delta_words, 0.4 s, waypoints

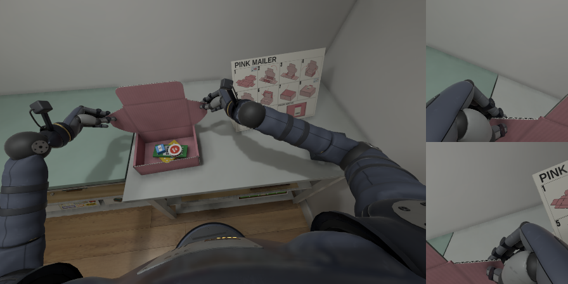R -34 418 446, -80 56 21, 25 0 97, 3, tips 15 35 124, 21 52 125, 4 54 126, -13 58 122, -28 52 110. L -356 419 384, 67 56 49, 59 0 -81, 0, tips 15 -37 124, 22 -49 125, 4 -53 126, -12 -63 121, -28 -49 110. Base. Head -9 56. Camera 1410, 0 83 55, 100 0 0

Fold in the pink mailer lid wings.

R near 8 cw 3 close 3t501515495i500494498m500493497r500496498l500499500 L right 2 near 6 ccw 3 open 1t502485495i499509497m500504499r500500500l500500500 B500500500 E501500
